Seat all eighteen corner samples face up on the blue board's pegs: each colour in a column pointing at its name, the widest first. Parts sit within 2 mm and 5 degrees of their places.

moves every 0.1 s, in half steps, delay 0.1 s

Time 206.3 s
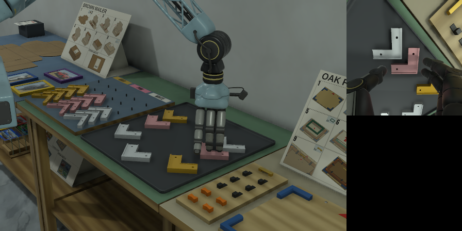C524 R530656573500600497485497401089t500443676i530555678m500555678r470622659e447512604

R496536495
R498528496
R500520500
R500516500
R500512500
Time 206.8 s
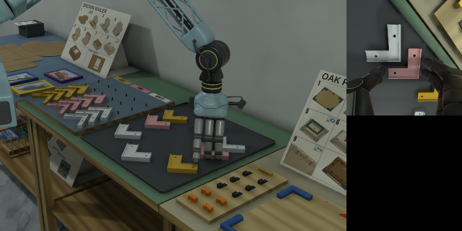C524 R529663573500600497485497401089t500443676i530555678m500555678r470622659e449515604

R499506498
hold
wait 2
Rt500504500i500496500m500496500r500502498
R500504500t500503500i500498500m500498500
Rt500506500i500496500m500496500r500500499
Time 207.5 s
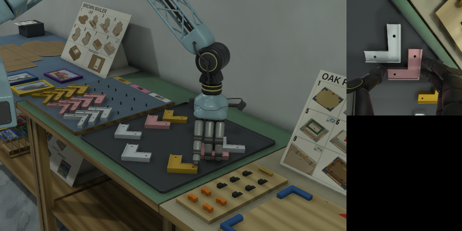C524 R529664573500600498485498401088t500443675i530553678m500553678r470622660e450516603

Rt500511500i500494500m500494500r500497502
Rt500513500i500492500m500492500r500494505
Rt500512500i500492500m500492500r500494504
Rt500510500i500494500m500494500r500495503
Rt500507500i500496500m500496500r500496503
